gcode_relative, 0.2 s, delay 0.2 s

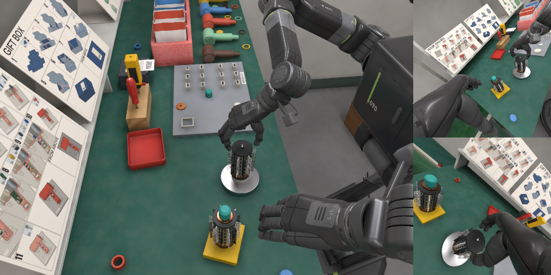R 476 1 178, -1 -1 -100, 99 -12 0, 62, tips 15 8 125, 24 85 126, 6 85 125, -10 40 63, -21 39 57. L 467 339 333, -11 -15 -98, -80 60 0, 96, tips 15 12 123, 21 -106 124, 4 -106 125, -13 -107 122, -28 -104 102. Base. Camera 654 557 840, -10 -67 -74, -98 18 -3

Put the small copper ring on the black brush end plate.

T1 G91 G1 X11.5 Y-31.1 Z-6.4 A0.1 B-0.3 C-5.0 S45.0
T1 M100 (thumb) 0.2 -2.5 0.1
T1 M100 (index) 0.0 -1.8 0.0
T1 M100 (middle) 0.0 -2.3 0.1
T2 G91 G1 X-0.3 Y0.4 Z0.0
